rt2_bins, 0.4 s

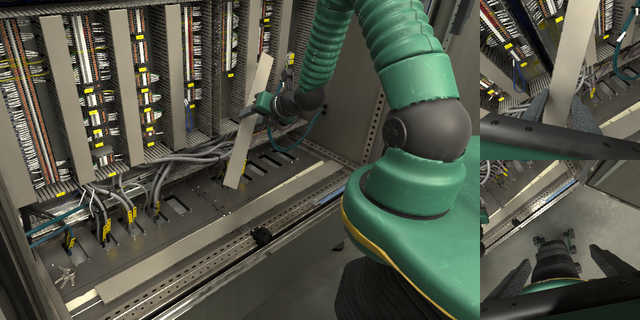R 367 -101 647, 0 0 -100, 0 -100 0, 110. L 612 231 358, 80 21 -56, -12 -86 -49, 44. Base. Camera -269 598 812, 79 -30 -53, -33 -94 4

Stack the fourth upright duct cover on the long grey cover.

0 128 128 128 128 128 128 0 120 127 95 146 177 101 176 128 128 128
